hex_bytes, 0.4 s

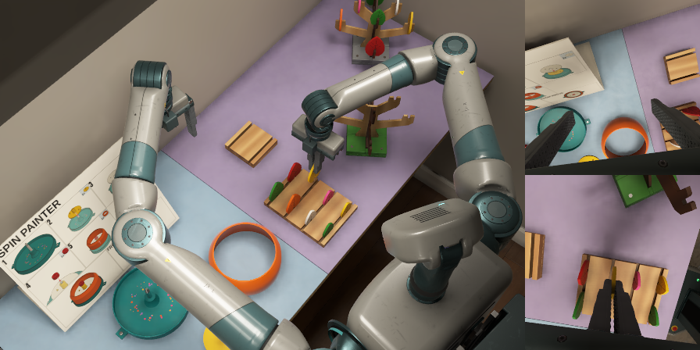R 101 1511 932, 0 100 0, 79 0 -62, 5. L -259 1329 881, 0 100 0, 75 0 67, 128. Camera 1636, -2 86 51, 100 3 0

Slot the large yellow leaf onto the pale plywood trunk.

ADB92D4758088106A3FFF800800800800800800000
